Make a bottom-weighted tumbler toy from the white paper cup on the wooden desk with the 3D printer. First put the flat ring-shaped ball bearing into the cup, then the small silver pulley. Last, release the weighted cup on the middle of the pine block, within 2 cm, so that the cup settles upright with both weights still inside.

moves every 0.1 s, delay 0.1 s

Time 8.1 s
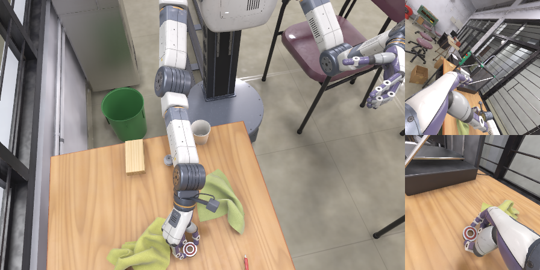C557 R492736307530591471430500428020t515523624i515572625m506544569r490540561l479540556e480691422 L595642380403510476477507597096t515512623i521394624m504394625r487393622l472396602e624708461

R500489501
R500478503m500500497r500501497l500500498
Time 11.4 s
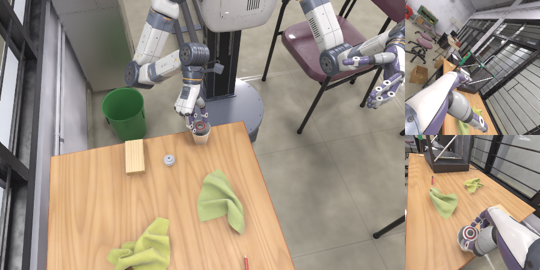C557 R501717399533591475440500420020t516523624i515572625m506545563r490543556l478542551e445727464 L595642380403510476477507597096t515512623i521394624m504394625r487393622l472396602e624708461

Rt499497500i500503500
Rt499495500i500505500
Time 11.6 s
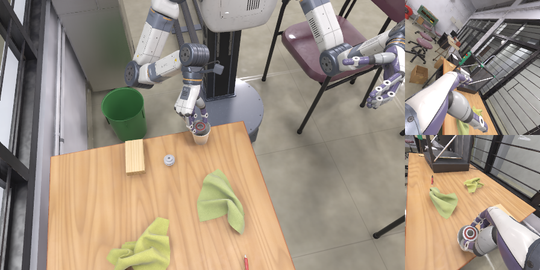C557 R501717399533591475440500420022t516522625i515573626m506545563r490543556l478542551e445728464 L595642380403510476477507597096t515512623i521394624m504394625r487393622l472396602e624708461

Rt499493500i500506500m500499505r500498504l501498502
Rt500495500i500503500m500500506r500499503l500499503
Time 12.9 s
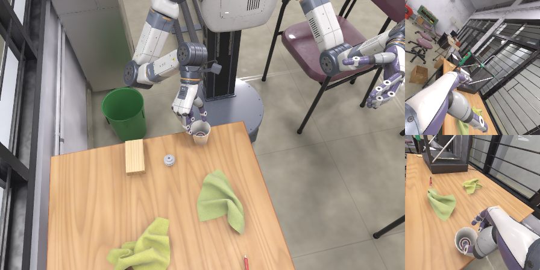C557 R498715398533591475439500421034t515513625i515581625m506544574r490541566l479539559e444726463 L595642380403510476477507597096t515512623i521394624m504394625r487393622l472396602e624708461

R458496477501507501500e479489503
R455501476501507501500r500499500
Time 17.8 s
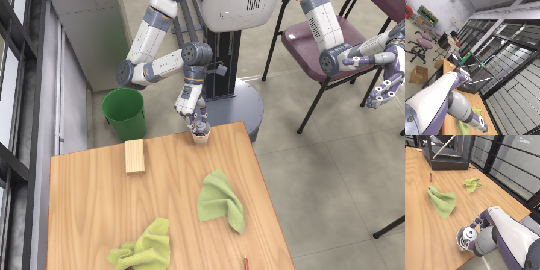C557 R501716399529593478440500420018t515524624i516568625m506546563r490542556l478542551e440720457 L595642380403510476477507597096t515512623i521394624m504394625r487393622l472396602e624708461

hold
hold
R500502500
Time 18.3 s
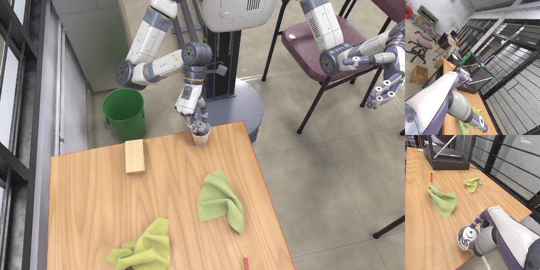C557 R501716399529593478440500420018t515524624i516568625m506546563r490542556l478542551e440720457 L595642380403510476477507597096t515512623i521394624m504394625r487393622l472396602e624708461

Rt500499500i500501500
Rt499497500i500503500
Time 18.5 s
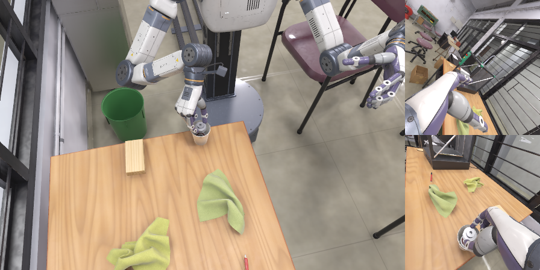C557 R501717399529593478440500420019t516523624i515568625m506546563r490542556l478542551e440720458 L595642380403510476477507597096t515512623i521394624m504394625r487393622l472396602e624708461

Rt500495500i501505500
Rt500483500i500518500m500499505r500500503l501498503
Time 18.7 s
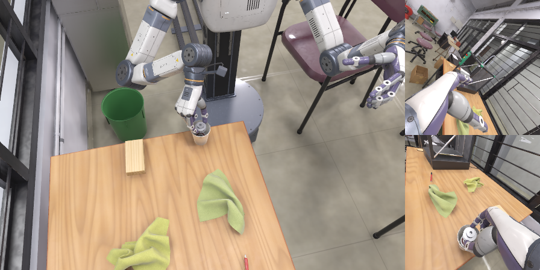C557 R501717399529593478440500420021t515521624i515570625m506546563r490542556l478542551e440720458 L595642380403510476477507597096t515512623i521394624m504394625r487393622l472396602e624708461

Rt500478500i500524500m500498507r500499504l500499503
Ri499519500m500498507r500500505l500499504
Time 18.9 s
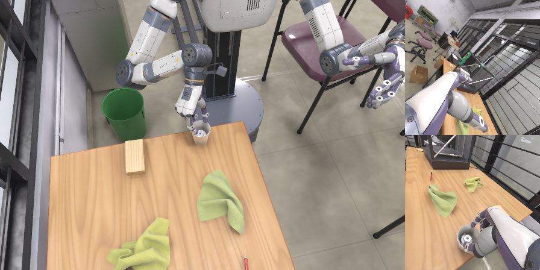C557 R501717399529593478440500420036t515512624i516581626m506545565r490542558l478541552e440720458 L595642380403510476477507597096t515512623i521394624m504394625r487393622l472396602e624708461

Rt500491500m500500506r500499504l500499502
Rm500500505r500500504l501498504
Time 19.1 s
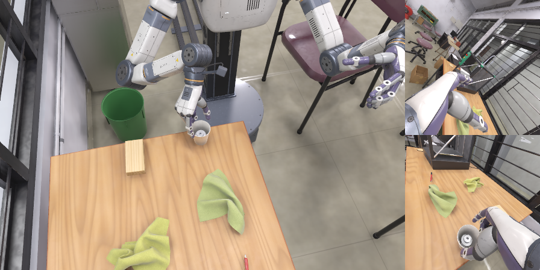C557 R501717399529593478440500420054t515500624i515594626m506543570r490542561l478541555e440720458 L595642380403510476477507597096t515512623i521394624m504394625r487393622l472396602e624708461

Rr500500502
Rr500500502l501499503
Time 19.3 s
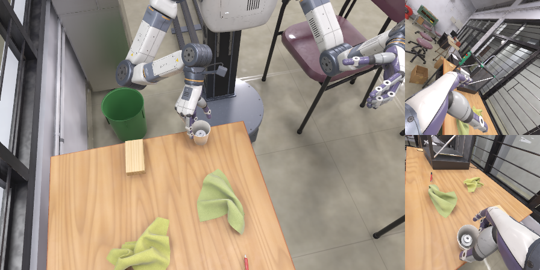C557 R501717399529593478440500420056t515499624i515595626m506544573r490541563l478539557e440720458 L595642380403510476477507597096t515512623i521394624m504394625r487393622l472396602e624708461

Rr500500502
Rl500500502
Rr500499501
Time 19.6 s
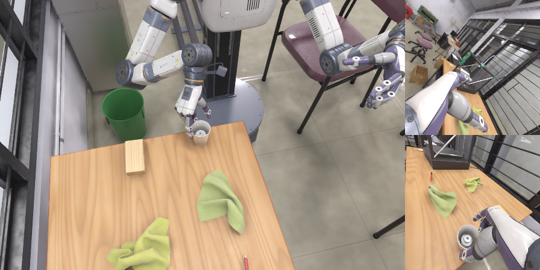C557 R501717399529593478440500420055t515499625i515595626m506543574r490541565l479539559e440720458 L595642380403510476477507597096t515512623i521394624m504394625r487393622l472396602e624708461

R500501500r500499501
R500507500
R500513500t500504500i500496500
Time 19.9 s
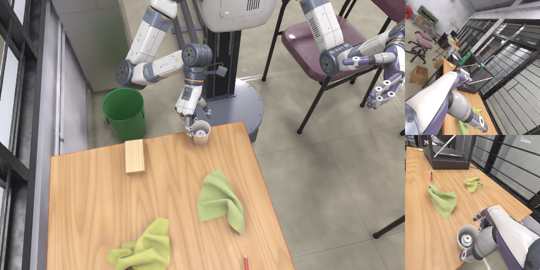C557 R501717399529593478440500420055t515499625i515595625m506543574r490540566l478539560e439721458 L595642380403510476477507597096t515512623i521394624m504394625r487393622l472396602e624708461

R500514500
R500511500t500504500i500496500
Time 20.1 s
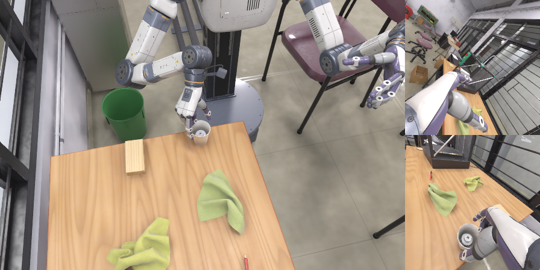C557 R501720399529593478440500420054t515499625i515594626m506543574r490540566l478539560e439721459 L595642380403510476477507597096t515512623i521394624m504394625r487393622l472396602e624708461

R500507500t500503500i500497500l501500499
R500503500t500507500i500493500m500500497r500500497l501500497
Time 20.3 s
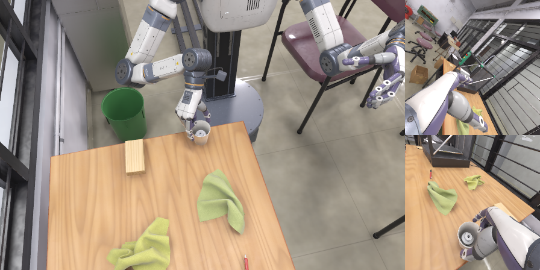C557 R501722399529593478440500420050t515502625i515591625m506543574r490540566l478539560e438722461 L595642380403510476477507597096t515512623i521394624m504394625r487393622l472396602e624708461

Rt500502500i500498500m499500500r501500500l501500500
Rt500506500i500495500m500500498r500500498l500501499
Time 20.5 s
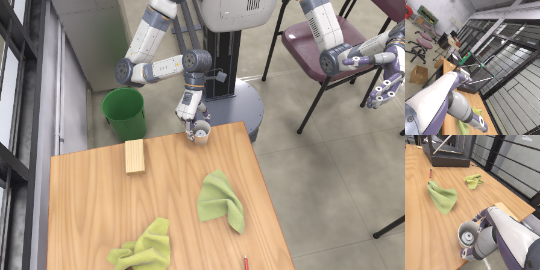C557 R501723399529593478440500420046t515505625i515588626m506544573r490540565l479539559e438722461 L595642380403510476477507597096t515512623i521394624m504394625r487393622l472396602e624708461

Rt500508500i500496500m500500502r500500502l500500501
Rt500509500l500500501
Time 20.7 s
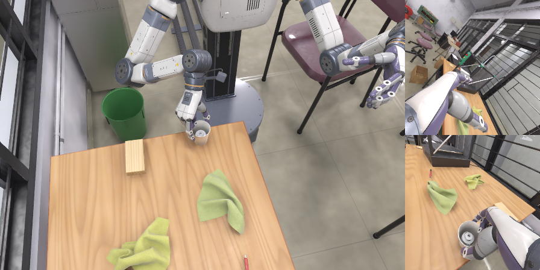C557 R501723399529593478440500420043t515507625i515586626m506543573r490540565l479539559e438722461 L595642380403510476477507597096t515512623i521394624m504394625r487393622l472396602e624708461

Rt500498500i500500499
Rt500501500i500495500m500500499r500500499l500501500
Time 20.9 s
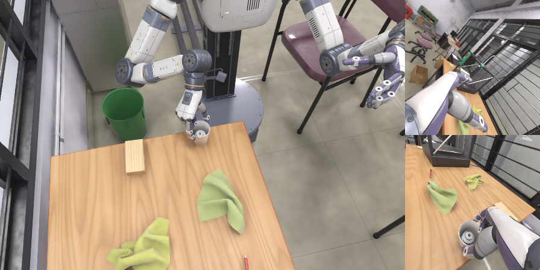C557 R501723399529593478440500420039t515510625i515585625m506543574r490540566l479539559e438722461 L595642380403510476477507597096t515512623i521394624m504394625r487393622l472396602e624708461

Rt501504500i501491500m500500497r500500497l500500497
Ri501493500l501500497
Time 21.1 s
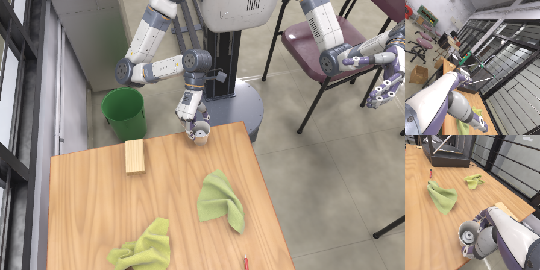C557 R501723399529593478440500420040t515509625i515584625m506544574r490540566l479539559e438722461 L595642380403510476477507597096t515512623i521394624m504394625r487393622l472396602e624708461

Rt501508500i501493500m500500497r500500497l501500497
Ri500494500m500500497r500500497l501501497
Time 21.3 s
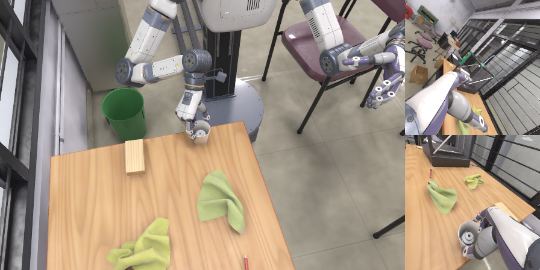C557 R501723399529593478440500420039t515509625i515582625m506544572r490540564l479539557e438722461 L595642380403510476477507597096t515512623i521394624m504394625r487393622l472396602e624708461

Rm500500497
Rm500500497r500500497l500500498
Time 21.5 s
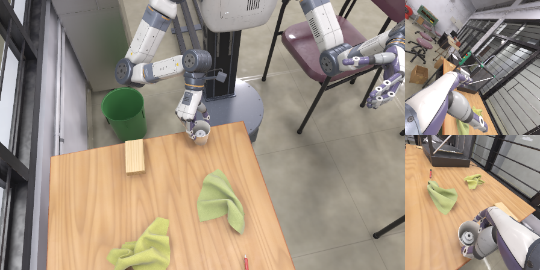C557 R501723399529593478440500420039t515509625i515583625m506544570r490540562l479539556e438722461 L595642380403510476477507597096t515512623i521394624m504394625r487393622l472396602e624708461

R500498500m500500497l500500498
R498492499500502500500
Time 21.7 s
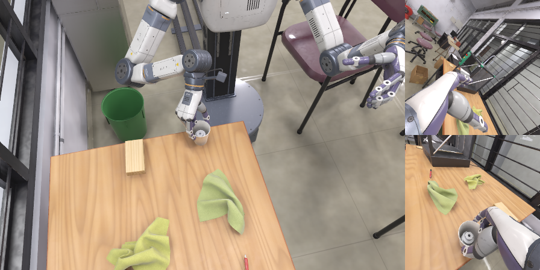C557 R501723399529593478440500420039t515510625i515583626m506544568r490540560l479540554e438722461 L595642380403510476477507597096t515512623i521394624m504394625r487393622l472396602e624708461

R496485498500503500500t500507499m500501498r500501498l500501499
R489479496500505500500
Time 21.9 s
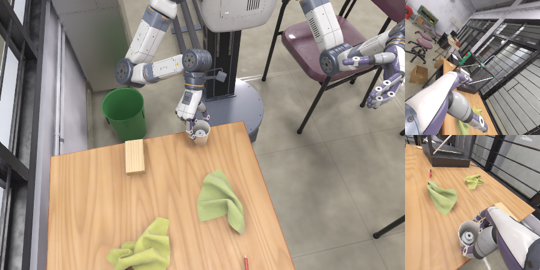C557 R500721399529593478439500421039t515510625i515583626m506544566r490540559l479540553e439721460 L595642380403510476477507597096t515512623i521394624m504394625r487393622l472396602e624708461

R481477494500506500500e489481486
R472478491500508500500i501493500m500500499r499501499l500501499e477474489
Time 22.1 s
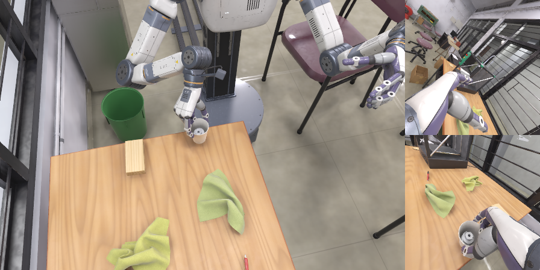C557 R498716398528593477436500423039t515510624i515583626m506545565r490541558l479541553e438719457 L595642380403510476477507597096t515512623i521394624m504394625r487393622l472396602e624708461

R464481488500508500500e474475496
R457485486501509500500e475482506
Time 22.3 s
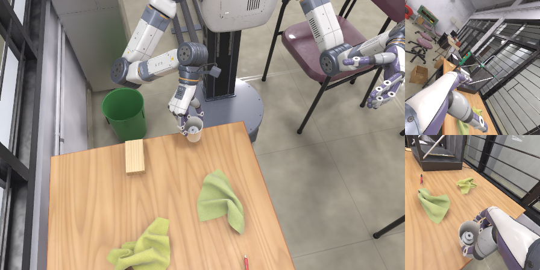C557 R493713396527593476433500426039t515510624i515583626m506545565r490541558l479541553e435715456 L595642380403510476477507597096t515512623i521394624m504394625r487393622l472396602e624708461

R452489484500509500500e474484512
R449493483500509501500
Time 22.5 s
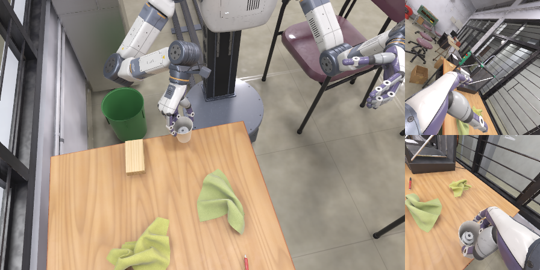C557 R482709393525593474427501431039t515510624i515583626m506544565r490542557l478541552e427710458 L595641380403510476477507597096t515512623i521394624m504394625r487393622l472396602e624708461

R448497483500509501500
R451501484500510500500
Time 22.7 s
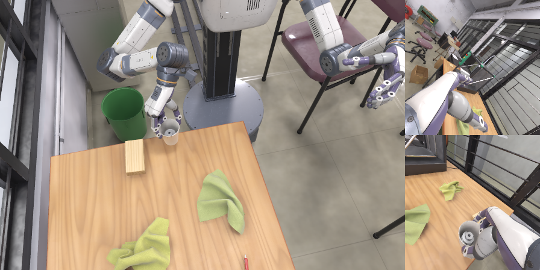C557 R471708389523593473423500436039t515510624i515583626m506544565r490542557l478541552e422707462 L595642380403510476477507597096t515512623i521394624m504394625r487393622l472396602e624708461

R455505486500510500500
R462508488499509500500
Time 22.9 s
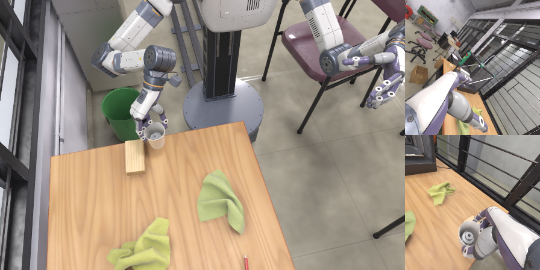C557 R463708387522593472420501440039t515510624i515583626m506544565r490542557l478541552e420706464 L595642380403510476477507597096t515512623i521394624m504394625r487393622l472396602e624708461

R467510489499509501500e490495512
R475513492500508501500
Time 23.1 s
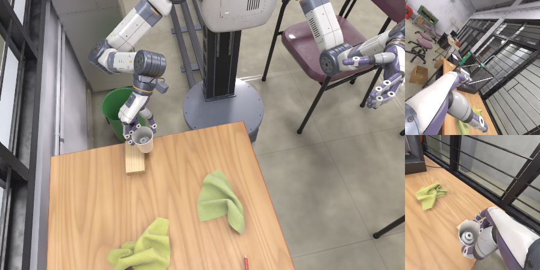C557 R455710384520593470416501446039t515510624i515583626m506544565r490542557l478541552e418706467 L595642380403510476477507597096t515512623i521394624m504394625r487393622l472396602e624708461

R482513494500507501500
R490512497500506500500
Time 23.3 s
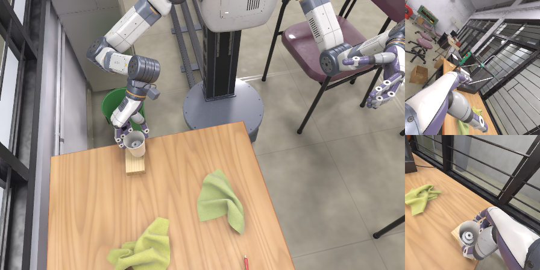C557 R449712383518593469413500451039t515510624i515583626m506544565r490542557l478541552e416705469 L595641380403510476477507597096t515512623i521394624m504394625r487393622l472396602e624708461

R496509499500505500500
R499506500
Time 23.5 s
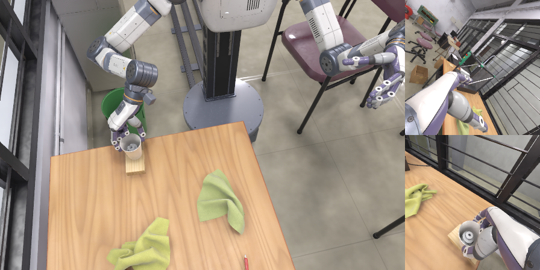C557 R447715382516593468411500454039t515510624i515583626m506544565r490542557l478541552e416706470 L595642380403510476477507597096t515512623i521394624m504394625r487393622l472396602e624708461

hold
hold
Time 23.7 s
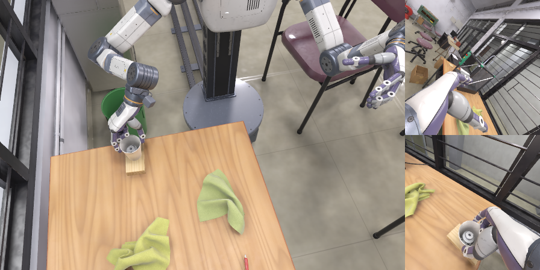C557 R446717382516593468410500457039t515510624i515583626m506544565r490542557l478541552e417706470 L595642380403510476477507597096t515512623i521394624m504394625r487393622l472396602e624708461

Rt500505500i500495500r500501500
Rt500502500i500498500r500501500
Rt500499500i500501500r500499500
Rt500497500i500503500r500499500
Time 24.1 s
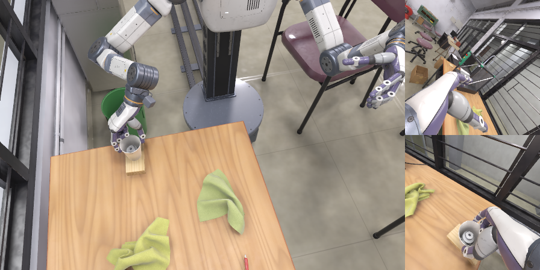C557 R446717382516593468410500457040t515509624i515583626m506544565r490542557l478541552e417706470 L595642380403510476477507597096t515512623i521394624m504394625r487393622l472396602e624708461

Rt500495500i500505500
Rt500488500i500512500m500499504r500500502l500500502
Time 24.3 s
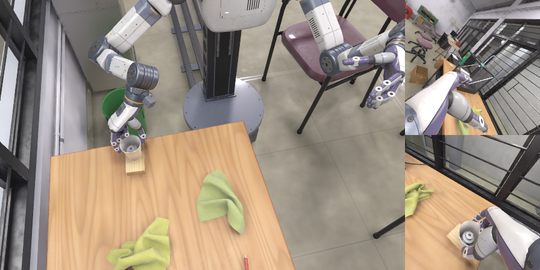C557 R446717382516593468410500457044t515507624i515586626m506544565r490541557l478541552e417706470 L595642380403510476477507597096t515512623i521394624m504394625r487393622l472396602e624708461

Rt500491500i500510500m500500506r500501504l500500503
Rm500500506r500499506l500499504
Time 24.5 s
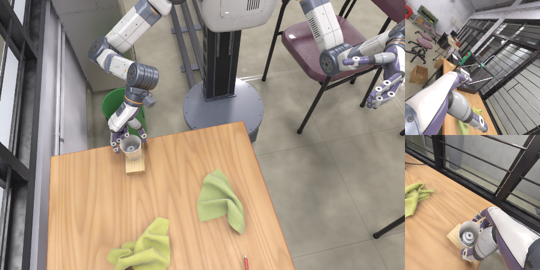C557 R446717382516593468410500457052t515501624i515593626m506544567r490541558l478541553e417706470 L595642380403510476477507597096t515512623i521394624m504394625r487393622l472396602e624708461

R500499500m500500506r500499503
R500489500r500500502l501498504
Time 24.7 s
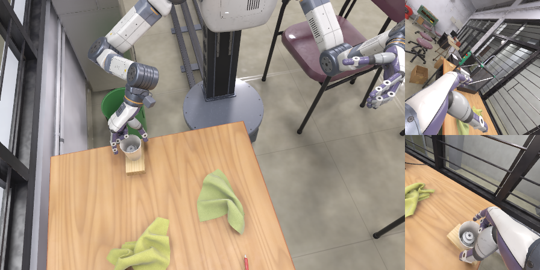C557 R446716382516593468410500457057t515498624i515596626m506544571r490540563l478541556e417706470 L595642380403510476477507597096t515512623i521394624m504394625r487393622l472396602e624708461

R501477502499500500500r500500502
R502465507498500499500l501499503
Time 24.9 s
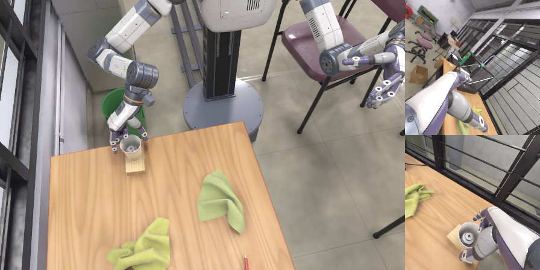C557 R446712382516593468410500457057t515498624i515596626m506544574r490541563l479539558e417705468 L595642380403510476477507597096t515512623i521394624m504394625r487393622l472396602e624708461

R503459512497500498500r500500502e491481493
R504460518496500498500r500500502e482471499
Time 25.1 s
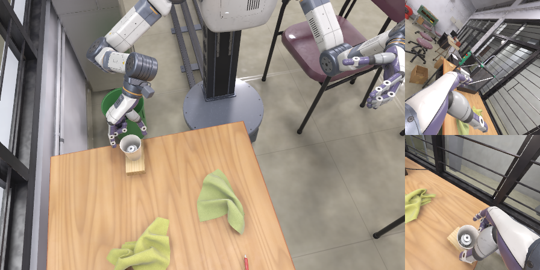C557 R447706383516593466410500457057t515498624i515596626m506544574r490540565l479539559e417704467 L595642379403510476477507597096t515512623i521394624m504394625r487393622l472396602e624708461

R505465523496500498500e478466506
R506474523496500498500e480470510
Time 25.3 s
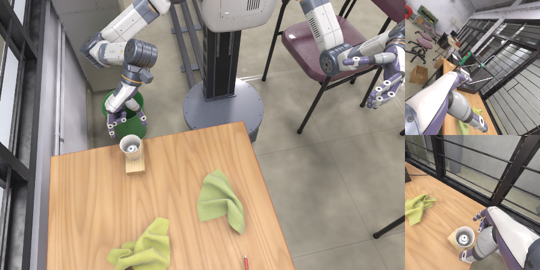C557 R448696389518591462410500457057t515498624i515596626m506544574r490540566l479539560e411695468 L595642380403510476477507597096t515512623i521394624m504394625r487393622l472396602e624708461

R505483519496500498500e484477512
R503492511e489486509
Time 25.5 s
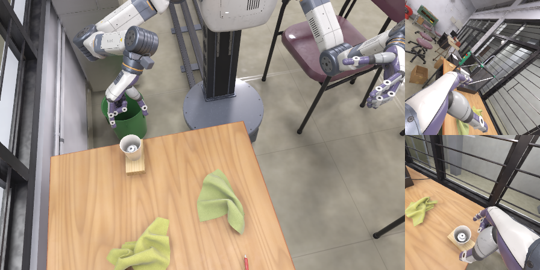C557 R449692393519590460410499457057t515498624i515596626m506544574r490540566l479539560e408690470 L595641380403510476477507597096t515512623i521394624m504394625r487393622l472396602e624708461

R501497504499499499500e497495504
R500500500
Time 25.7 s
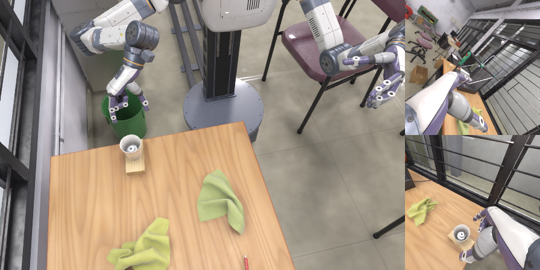C557 R450692394519589459410499457057t515498624i515596626m506544574r490540566l479539560e407689471 L595642380403510476477507597096t515512623i521394624m504394625r487393622l472396602e624708461

hold
hold
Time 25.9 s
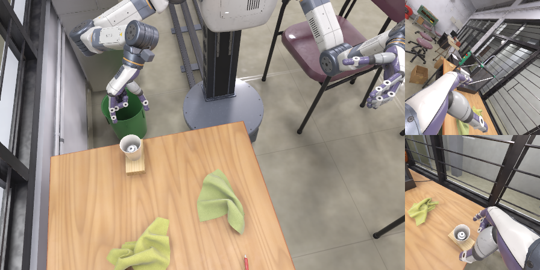C557 R450692394520589459410500456057t515498624i515596626m506544574r490540566l479539560e407689471 L595642380403510476477507597096t515512623i521394624m504394625r487393622l472396602e624708461

hold
hold
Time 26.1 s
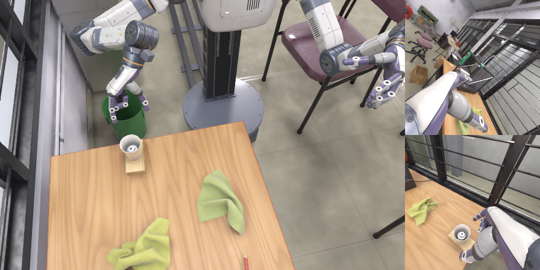C557 R450692394520589459410500456057t515498624i515596626m506544574r490540566l479539560e407689471 L595642380403510476477507597096t515512623i521394624m504394625r487393622l472396602e624708461

hold
hold
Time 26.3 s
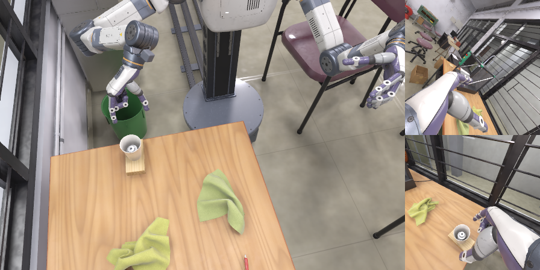C557 R450692394520589459410500456057t515498624i515596626m506544574r490540566l479539560e407689471 L595642380403510476477507597096t515512623i521394624m504394625r487393622l472396602e624708461

hold
hold
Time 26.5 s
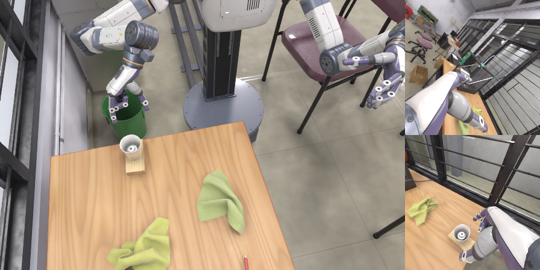C557 R450692394520589459410500456057t515498624i515596626m506544574r490540566l479539560e407689471 L595642380403510476477507597096t515512623i521394624m504394625r487393622l472396602e624708461

hold
hold
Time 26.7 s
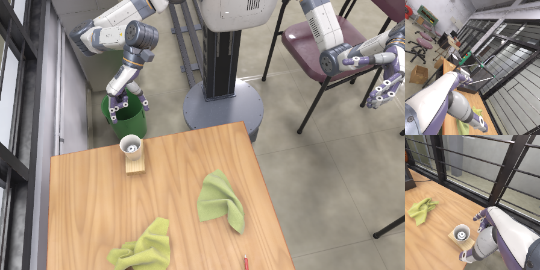C557 R450692394520589459410500456057t515498624i515596626m506544574r490540566l479539560e407689471 L595642380403510476477507597096t515512623i521394624m504394625r487393622l472396602e624708461

done
